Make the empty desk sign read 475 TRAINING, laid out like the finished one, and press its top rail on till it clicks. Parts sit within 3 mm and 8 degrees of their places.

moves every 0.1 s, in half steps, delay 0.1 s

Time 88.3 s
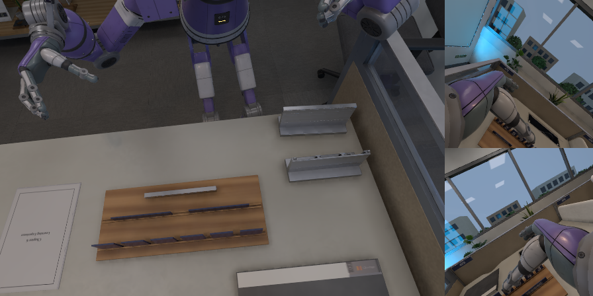C562 R415595334573536442444481419096t515488623i521606624m504606625r488604622e385645424 L523556346426534442437493577096t515512623i521394624m504394625r487393622e588598389

Rm502500500r503451448
Rr502480459
Rr501497481
Rr500499493
Ri500498501r500500494
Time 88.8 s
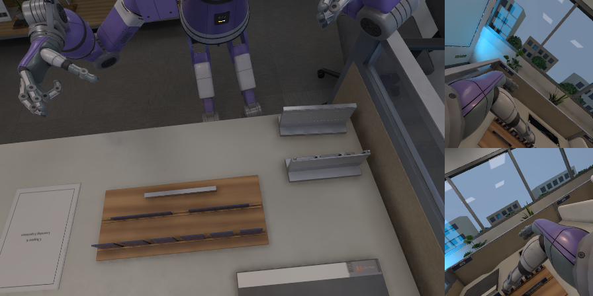C562 R415595334573536442444481419096t515488623i523606624m506606625r490540572e385645424 L523556346426534442437493577096t515512623i521394624m504394625r487393622e588598389

R501510487502496504500t500506501i500491501m500494500
R504526469506492508500t500511501i500486501m500488500
R506544446509486514500t500512501i501488500m500488500
R508558432511482518500t500513500i501490500m500488500
R509564422511478521500t500512500i500489500m500488500
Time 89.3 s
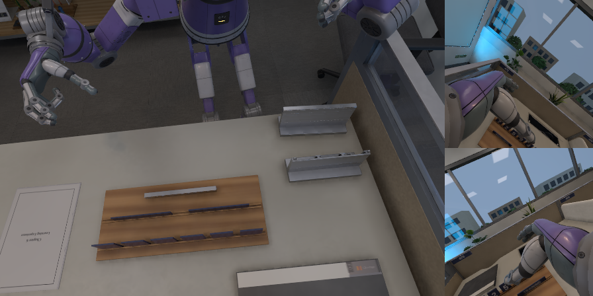C562 R416600328574542447450481415080t515498624i523592626m506595625r490540566e383643422 L523556346426534442437493577096t515512623i521394624m504394625r487393622e588598389

R509566419512478522500t500513500i500489500m500488500
R511568417512478522500t500512500i500489500m500488500
R512570416512478522500t500511500i500488500m500488500
R512572416514478523500t500510500i500487500m500488500
R511568417512478522500t500509500i500489500m500488500e500446424
